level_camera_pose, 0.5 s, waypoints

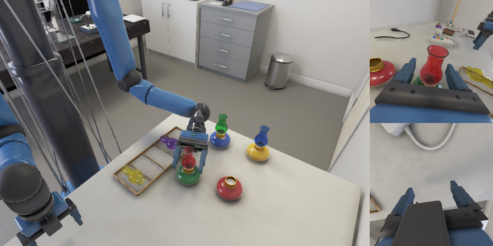R -324 601 274, 0 100 0, -65 0 -76, 94. L 8 582 481, -22 26 -94, -97 0 23, 75. Base. Camera 654, 0 64 77, 100 0 0
R419650318500600500435500424094 L502645370478526406403500523075 B500500500

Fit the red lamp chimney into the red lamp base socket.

R419650319500600500435500424094 L502645370478526406403500523037
